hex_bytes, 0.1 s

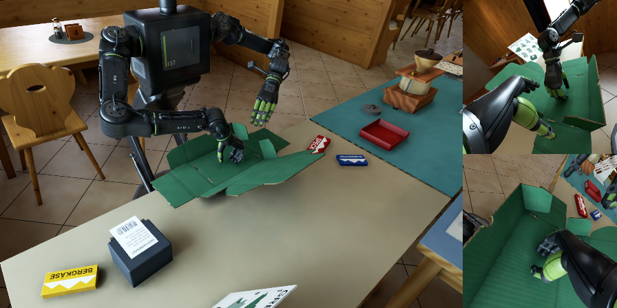R 25 717 891, -15 99 -3, 81 14 57, 31, tips 15 24 124, 21 71 125, 4 70 125, -12 71 121, -28 73 109. L 128 590 986, -24 94 -24, 20 29 94, 96, tips 15 12 123, 21 -106 124, 4 -106 126, -13 -106 122, -28 -104 102. Base. Camera 1517, 4 62 79, 100 -6 0

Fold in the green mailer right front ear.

8008008008008008007A280080080080080080080080080080080080080080080080B7FA80A7817CF756000800800800800800800800800800800800800800800800800800800
